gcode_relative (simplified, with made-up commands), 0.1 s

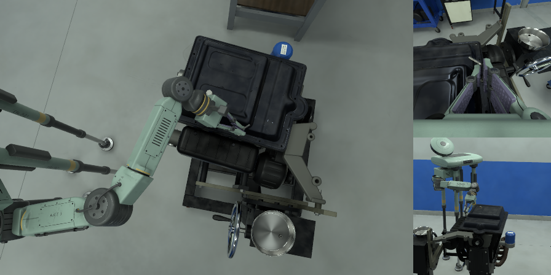R 388 734 1017, 70 42 -58, 52 -85 0, 4. Camera 476 552 1885, -14 9 -99, 56 83 0

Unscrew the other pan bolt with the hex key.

G91 G1 X0.7 Y-0.6 Z0.1 A0.0 B0.3 C6.3 S0.0
